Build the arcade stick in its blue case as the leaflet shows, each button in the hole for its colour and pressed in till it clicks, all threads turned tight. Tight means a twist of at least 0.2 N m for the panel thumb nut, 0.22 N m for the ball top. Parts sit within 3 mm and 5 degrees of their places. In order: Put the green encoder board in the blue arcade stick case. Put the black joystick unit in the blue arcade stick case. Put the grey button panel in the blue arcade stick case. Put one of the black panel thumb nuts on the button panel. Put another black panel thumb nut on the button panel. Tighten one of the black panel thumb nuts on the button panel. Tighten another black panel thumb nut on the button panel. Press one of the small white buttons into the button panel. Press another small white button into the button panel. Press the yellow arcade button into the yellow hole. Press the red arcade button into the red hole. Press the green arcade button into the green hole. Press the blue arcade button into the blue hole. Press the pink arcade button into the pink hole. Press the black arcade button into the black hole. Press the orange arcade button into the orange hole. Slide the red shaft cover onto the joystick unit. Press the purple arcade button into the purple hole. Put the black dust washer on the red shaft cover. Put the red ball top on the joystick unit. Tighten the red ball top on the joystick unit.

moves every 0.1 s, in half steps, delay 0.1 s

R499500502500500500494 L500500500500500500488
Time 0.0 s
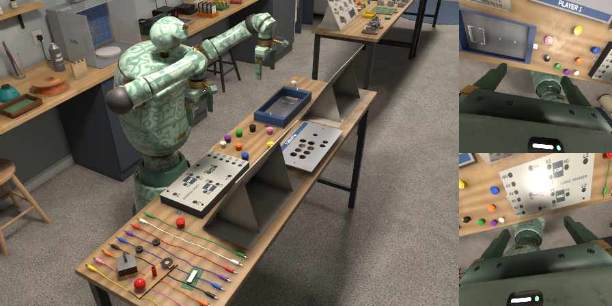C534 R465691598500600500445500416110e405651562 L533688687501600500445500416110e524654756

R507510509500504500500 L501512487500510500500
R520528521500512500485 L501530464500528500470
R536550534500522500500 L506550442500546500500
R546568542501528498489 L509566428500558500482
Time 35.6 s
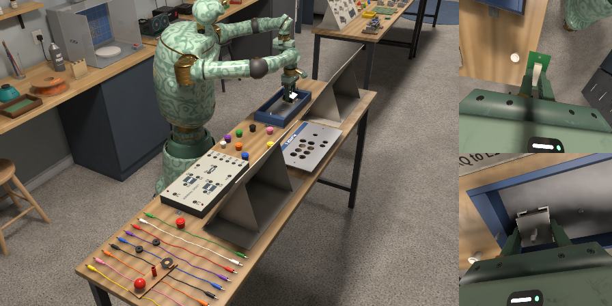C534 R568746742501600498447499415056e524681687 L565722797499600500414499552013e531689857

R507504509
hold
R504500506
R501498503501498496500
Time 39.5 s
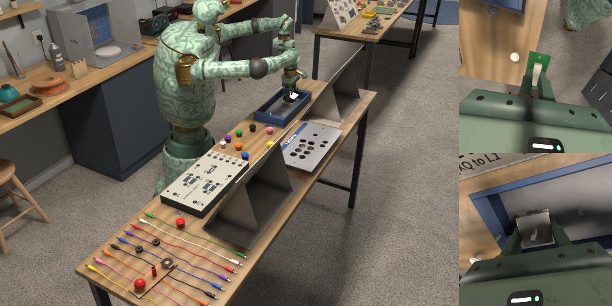C534 R569747741503600499447501415056e524681685 L565722798499600500414499551013e531689858

R500492489497502501500
R500490489494502500500
R500490489491500496500
R499496491490500492500
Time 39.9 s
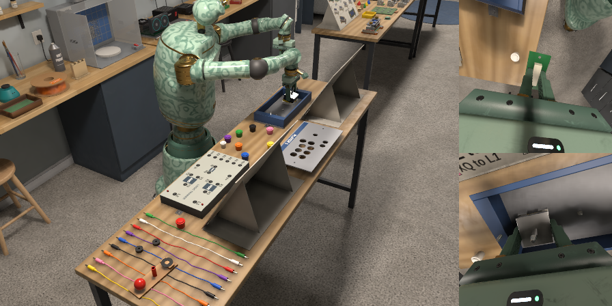C534 R569746741502600500447501415056e524680685 L565722798499600500414499551013e531689857

R497498492491502490500
R497500492491502490500
hold
hold
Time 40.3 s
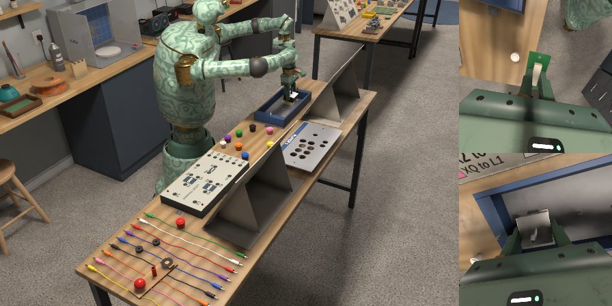C534 R569746741509600495447501415056e524679685 L565722798499600500414499551013e531689857

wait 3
R499500493
R500500496496500500500
R500500496493500495500
R500502496491500490500
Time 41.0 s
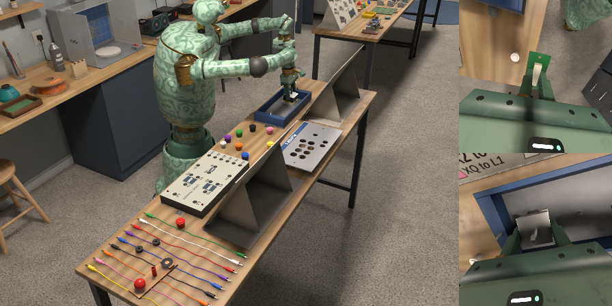C534 R569746741509599494447500415056e524679686 L565722798499600500414499551013e531689857

R498502495492500488500
R498502495492500488500
R498504495
R500508496
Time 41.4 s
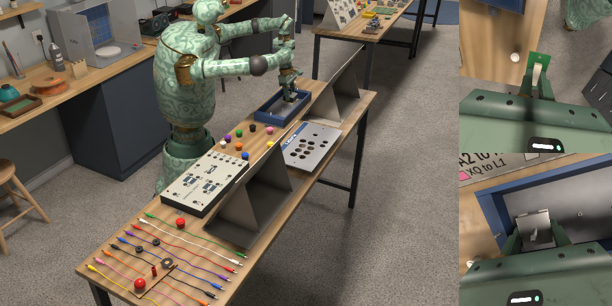C534 R569746741517598489447500415056e524678686 L565722798499600500414499551013e531689857

R500510496
R500508496
R500504496
R500504496498500499500
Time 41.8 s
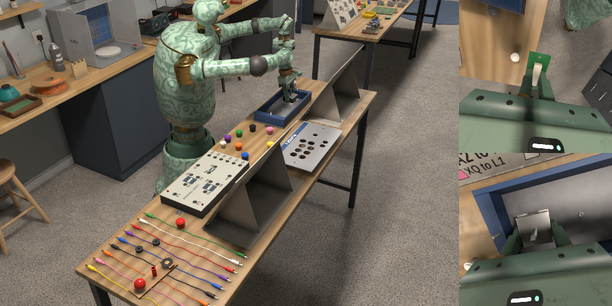C534 R568748741518598489447500415056e524678687 L565722798499600500414499551013e531689857

hold
hold
hold
R500498500500500500500
hold
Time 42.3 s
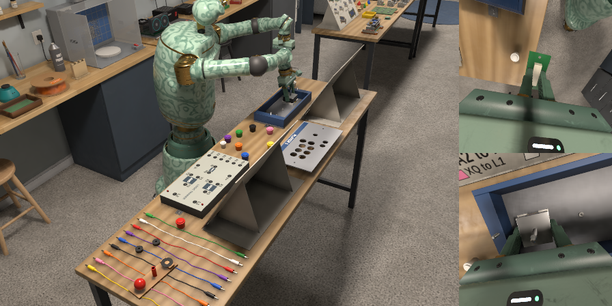C534 R568748741518598488447499415056e524678687 L565722798499600500414499551013e531689857

hold
hold
R498498499
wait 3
R498500499500500500514
R498502499
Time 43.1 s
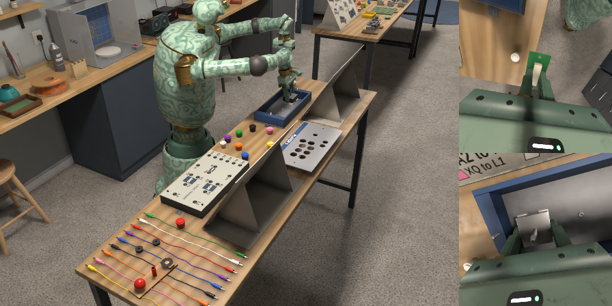C534 R568748741518598488447499415056e524678687 L565722798499600500414499551013e531689857

R499504497
hold
hold
hold
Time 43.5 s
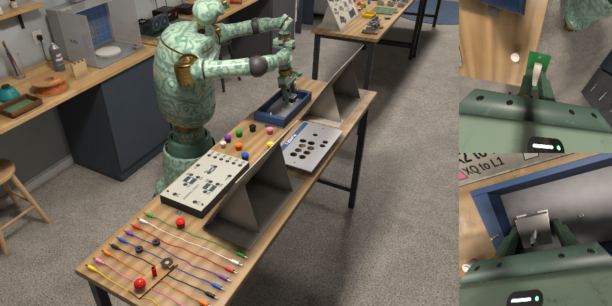C534 R568748741518598488447499415070e524679687 L565722798499600500414499551013e531689857

R497492501500500500496
R494468504
R490440504500502500500 L498500495
R485418494500506500500 L495502474
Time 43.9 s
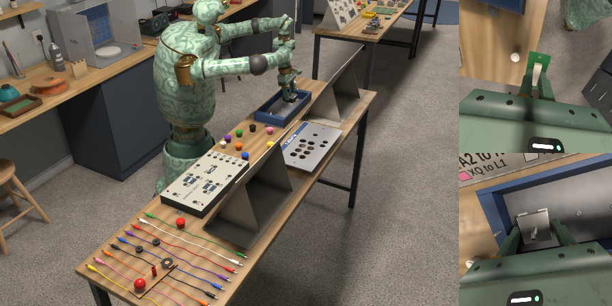C534 R568744741518598488447499415066e524677687 L565722798499600500414499551013e531689857

R483412472499516502500 L491508447
R491438430502542505500 L488516418
R499470394504564506500 L485524397500502500500
R503492374504572506500 L485528386
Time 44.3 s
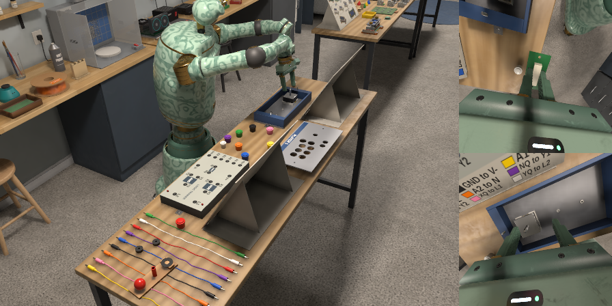C534 R565729731514598486430499429066e521666681 L563725784499600500414499552013e535689850

R504498372505572504495 L483528386e537522407
R505498375506572502500 L481526385e530524402
R505498375506572502500 L483526386499502497500e523522399
R505498375504570501500 L483526386e516520396
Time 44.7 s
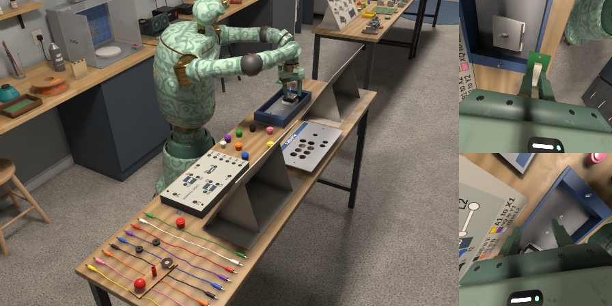C534 R566728705503599486403500475061e516667663 L560731760499600501415499552013e543693830

R505500375504570500500 L484528384e508522393
R506498377504570500500 L483528386e500522392
R507498376505570498495 L483528386498502499500
R506498377505570498500 L484528388
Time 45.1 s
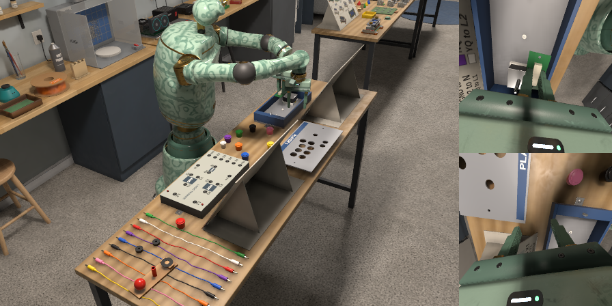C534 R568728678496599490404499527061e509669648 L556738735499600501415499553013e545697807

R507498380504570495500 L485528397
R508498378504570495500 L489526425
R508498378502570494500 L493522454
R508500383503570493500 L497514480
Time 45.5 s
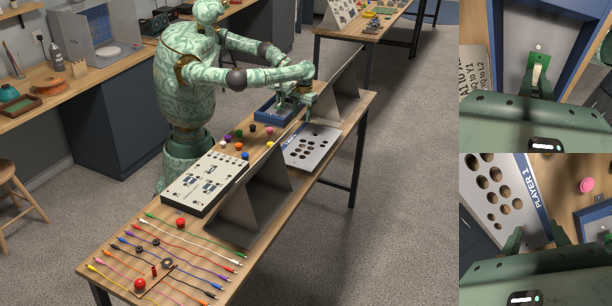C534 R569728651496600497431499572056e502672639 L553743716499600501416499554013e541700787

R507504395501566492500
R504518426500542496500 L500498500
R502526458499518497500
R502518484
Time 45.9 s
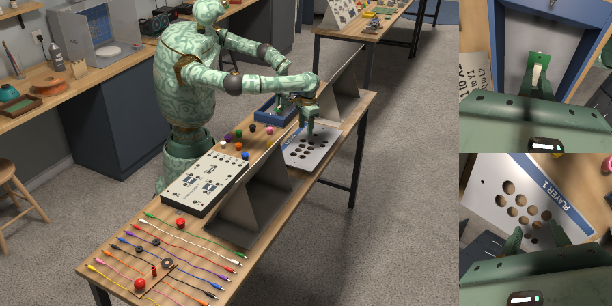C534 R570731632498600500464500593056e499675635 L553745714500600500416500554013e540701784

R501504496498500499500
hold
hold
R499498502
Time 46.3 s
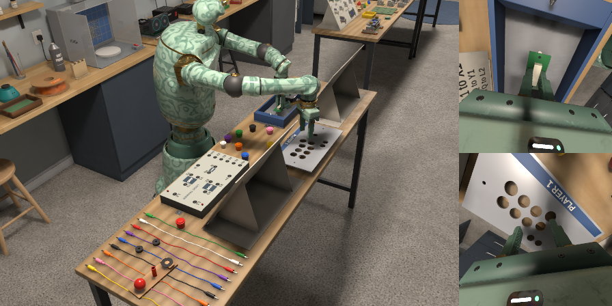C534 R571733631499600499465501594056e499676635 L553745714500600500416499554013e540701784

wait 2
R499502502 L499500502
R502518505 L497506501
R505538509503498499500 L497512501
R505548509503496499500 L497514501
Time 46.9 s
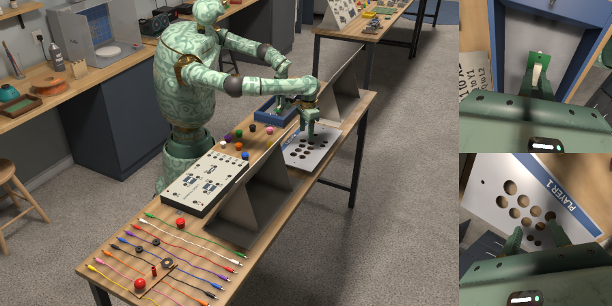C534 R571734631499600499465501594056e500677636 L553745714500600500416499554013e540701784

R505548509501496498500 L497514501500498500500
R503540508501498498500 L497514501
R500534504 L497514501
R499530502 L497512501
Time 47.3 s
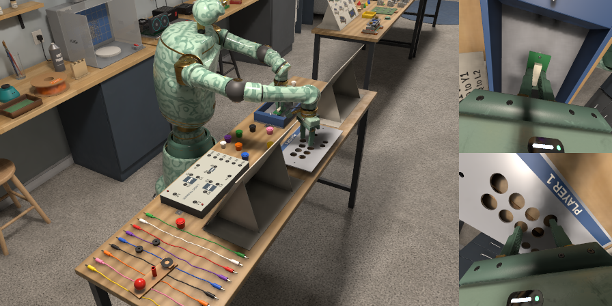C534 R572744633500600500463500593056e501683636 L553749714500600500415499553013e539703785

R500526500 L500512500
R499516502 L500508500
hold
hold
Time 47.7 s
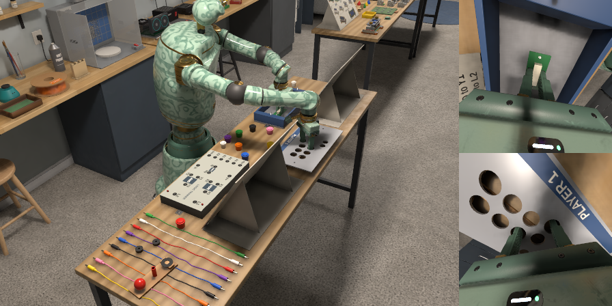C534 R572750633500600500463500593056e501686637 L553751714500600500415500553013e539705785

hold
R500498500500500500460
R500498500500500500460
R500498500500500500460
